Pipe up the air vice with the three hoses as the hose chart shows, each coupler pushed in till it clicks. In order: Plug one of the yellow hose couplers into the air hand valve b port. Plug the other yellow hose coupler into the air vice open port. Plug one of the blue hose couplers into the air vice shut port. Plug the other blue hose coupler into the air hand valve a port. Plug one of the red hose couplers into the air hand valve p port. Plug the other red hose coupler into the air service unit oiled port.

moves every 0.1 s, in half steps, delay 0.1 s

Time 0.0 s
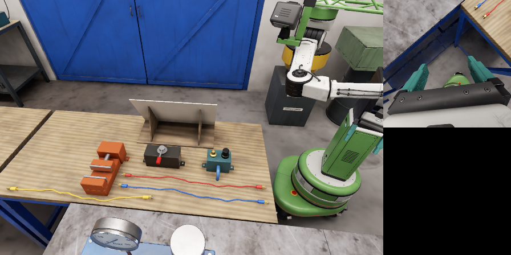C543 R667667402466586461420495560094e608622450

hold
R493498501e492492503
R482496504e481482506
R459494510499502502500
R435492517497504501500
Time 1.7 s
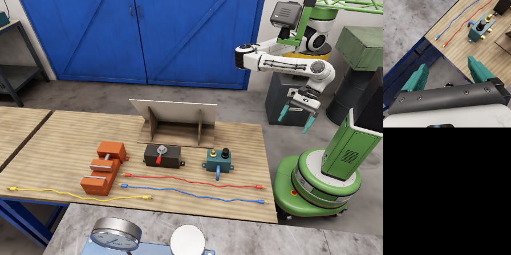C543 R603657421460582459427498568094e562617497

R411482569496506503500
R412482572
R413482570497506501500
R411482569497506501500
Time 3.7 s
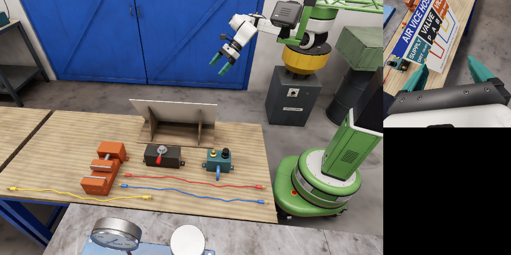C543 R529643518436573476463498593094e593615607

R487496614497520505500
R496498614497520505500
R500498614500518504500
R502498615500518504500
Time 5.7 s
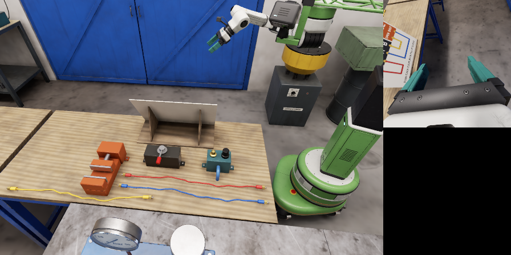C543 R524643581426567496495500600094e637625625

B522480524
B526477528
B529475531
B532472535
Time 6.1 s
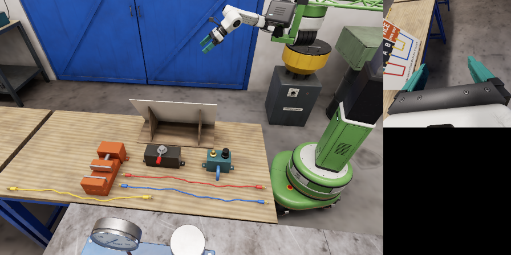C543 R513643578426567490487500599094e623625630

B535469538
B538468540
B540467542
B540466543
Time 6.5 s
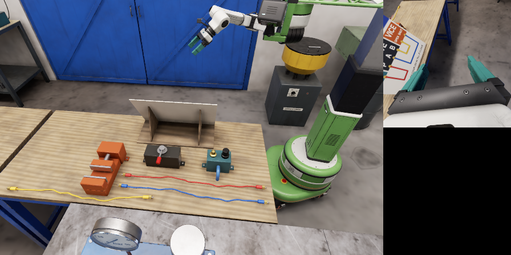C543 R499643573428567483477500597094e600625637

B540465543
B540465543
B540466543
B539467541
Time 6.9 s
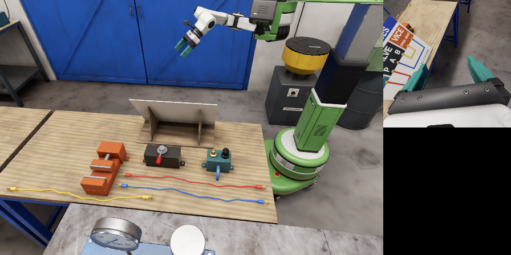C543 R478643562431567472463500593094e573625640

B537468539
B534470537
B531473534
R501498498 B529476531
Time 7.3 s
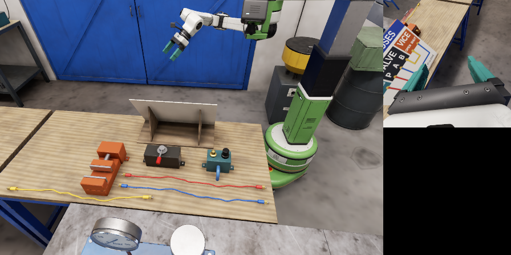C543 R464643552435567464452500588094e548625641

B525478527
B521481522
B517485518
B512489513
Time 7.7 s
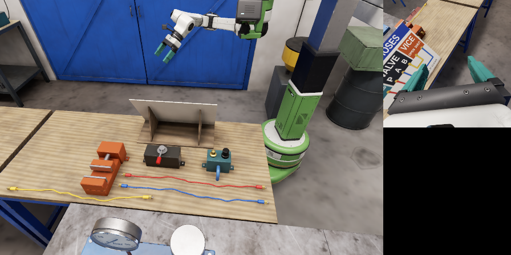C543 R455642545438567459446500584094e530625639

B507493508
B503497504
B504497506
B508492513
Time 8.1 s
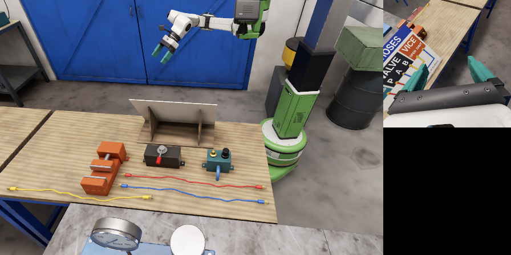C543 R452643542439567458444500583094e524625638

B513485523
B518479532
B523474541
B528470549
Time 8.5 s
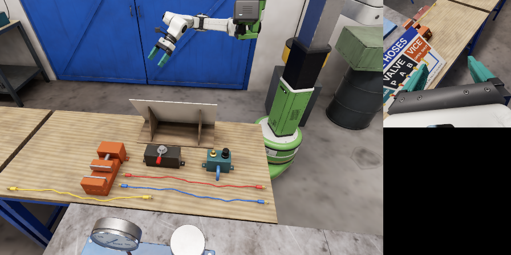C543 R448642532442567453437500578094e514625634

B532466555
B536463560
B538461564
B540459567
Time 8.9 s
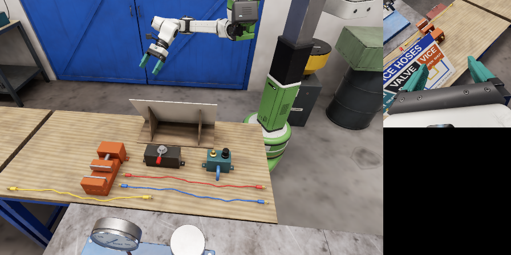C543 R442642508451567444424500566094e490625622

B540458568
B539459566
B538461563
B535463560
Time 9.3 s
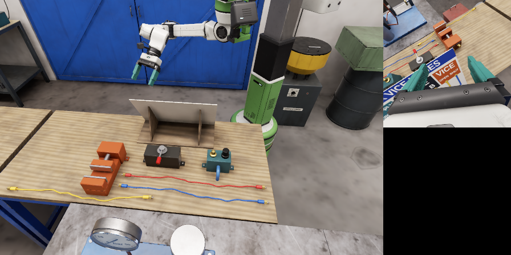C543 R440643483462567436414500551094e465625601

B532466555
B528470548
B523475540
B518481531
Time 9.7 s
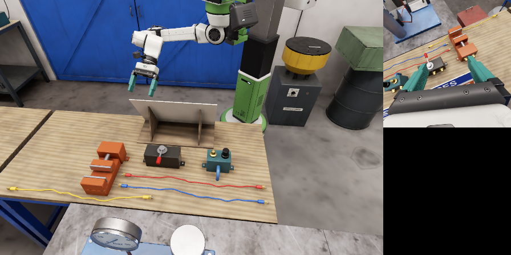C543 R442643460473567431407500536094e447624580

B513487521
B507492511
B503496506
B504495507
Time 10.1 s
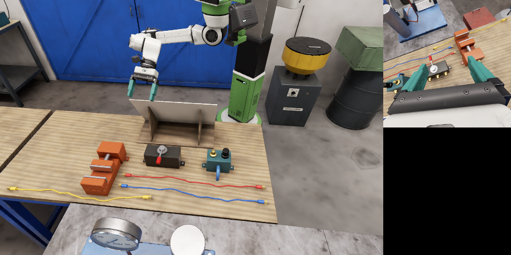C543 R444643451478567429404500529094e441624571

B509490513
B514485520
B518481527
B522477534
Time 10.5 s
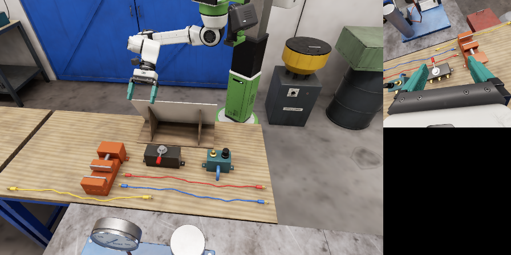C543 R445643444482567428403500524094e436625565

B527472540
B531468545
B534465550
B536463553
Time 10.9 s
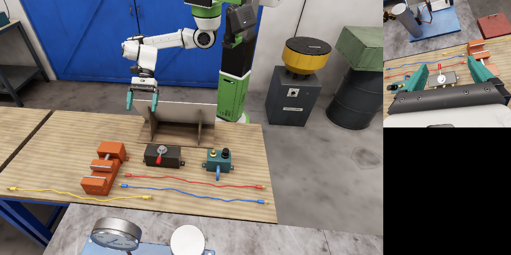C543 R450643427491567426401500512094e426625547

B538461556
B540459558
B540459558
B540460557
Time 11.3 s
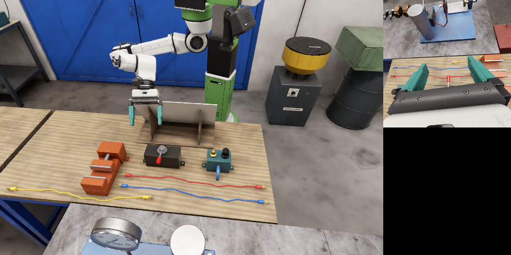C543 R458643405504567426400500494094e415625520

B539461556
B537462554
B534464551
B531468547
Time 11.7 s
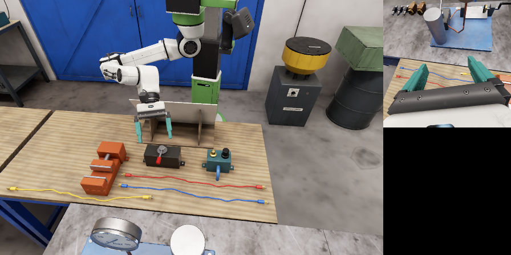C543 R471643385517567428403500478094e408625491

B528471541
B525474535
B520479530
B515484523
